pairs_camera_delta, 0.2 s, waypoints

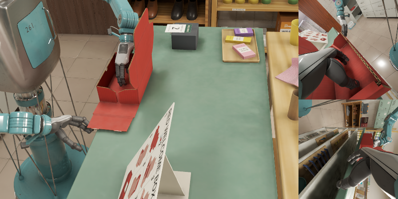R -225 134 1225, 77 60 24, 25 -61 75, 73, tips 15 3 124, 21 91 125, 4 91 125. L -97 -93 1445, 12 78 61, 21 -62 75, 71, tips 15 -5 125, 21 -94 125, 5 -87 125. Base. Camera 1690, -7 -78 -62

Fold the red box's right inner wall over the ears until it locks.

R: position x=+6 y=-54 z=-30 rotation rx=+7.4 ry=-6.6 rz=-7.0 grip=-1 thumb thumb_x=+0 thumb_y=+1 thumb_z=+0 index index_x=+1 index_y=+0 index_z=+0 middle middle_x=+1 middle_y=-1 middle_z=+0 | L: position x=+1 y=+10 z=+13 rotation rx=+1.3 ry=-0.1 rz=+0.1 grip=+1 thumb thumb_x=+0 thumb_y=+0 thumb_z=+1 index index_x=+0 index_y=+5 index_z=+1 middle middle_x=+0 middle_y=-3 middle_z=+1 | base forward=+0 left=+0 turn_left=+0.0
